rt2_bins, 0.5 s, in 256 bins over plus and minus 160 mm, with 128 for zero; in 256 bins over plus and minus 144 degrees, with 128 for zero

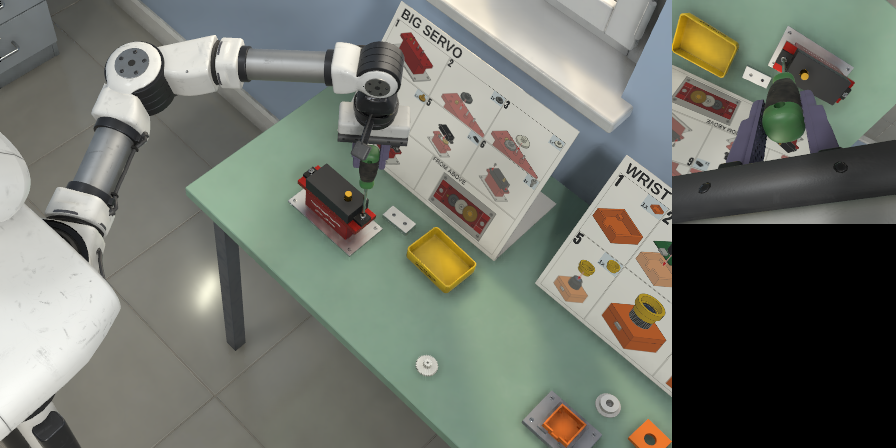R 783 -121 252, 1 0 -100, -62 79 -1, 31. Camera 7 -647 1494, 43 33 -84, 66 -75 5

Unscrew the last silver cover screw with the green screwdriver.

0 129 128 128 127 128 180 205
